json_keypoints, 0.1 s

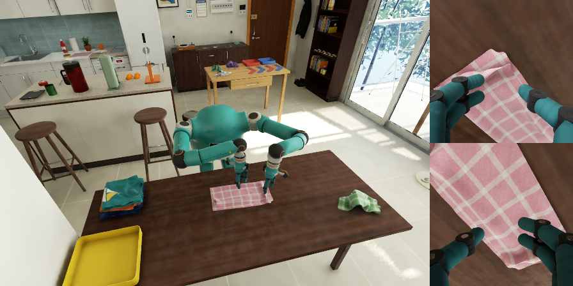R 486 29 91, 13 2 -99, -79 60 -9, 42, tips 0 -30 146, 12 29 147, -12 29 147. L 555 151 94, 3 -10 -99, 74 -67 9, 42, tips 0 30 146, 12 -29 146, -12 -29 146. Base. Camera 1296 -240 959, -81 14 -58, 20 98 -5
{"right": {"points": [471.0, 26.9, 210.4, 510.6, 10.2, 94.1, 461.8, 47.5, 88.6], "thumb": [0.0, -30.1, 145.5], "index": [11.5, 28.6, 146.6], "middle": [-11.5, 28.7, 146.8]}, "left": {"points": [551.8, 163.0, 213.8, 578.1, 130.6, 97.1, 532.2, 172.0, 91.7], "thumb": [0.0, 30.2, 145.6], "index": [11.5, -29.0, 146.4], "middle": [-11.5, -28.8, 146.4]}, "base": [0.0, 0.0, 0.000]}

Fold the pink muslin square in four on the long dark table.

{"right": {"points": [466.6, 48.7, 207.6, 500.6, 27.6, 90.4, 458.2, 72.1, 86.3], "thumb": [0.0, -30.2, 145.5], "index": [11.5, 28.8, 146.6], "middle": [-11.5, 28.6, 146.7]}, "left": {"points": [552.8, 161.2, 210.9, 574.9, 127.7, 93.7, 535.2, 175.2, 89.0], "thumb": [0.0, 30.3, 145.6], "index": [11.5, -29.1, 146.4], "middle": [-11.5, -28.9, 146.3]}, "base": [-0.2, 0.0, 0.000]}
